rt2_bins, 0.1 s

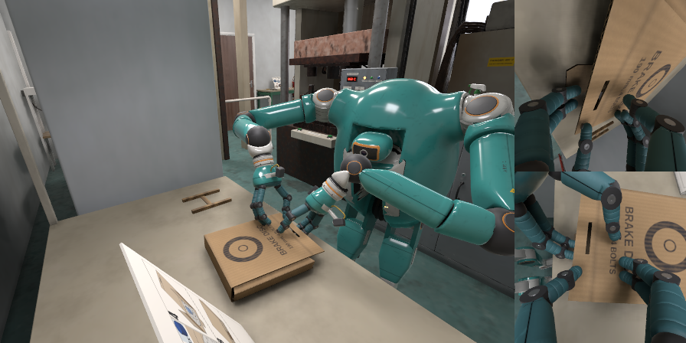R 474 -107 59, 19 47 -86, 98 -18 12, 53, tips 0 -35 145, 12 34 146, -12 35 146. L 471 -54 39, 47 -47 -75, 84 -1 54, 63, tips 0 42 146, 12 -35 146, -12 -41 147. Base. Camera 932 314 447, -63 -68 -37, -72 69 -3

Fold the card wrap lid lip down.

0 127 129 127 127 118 126 147 128 128 128 128 128 128 128 127 128 128 128 128 128 128 128 89 128 128 128 128 127 128 128 128 128 128 128 128
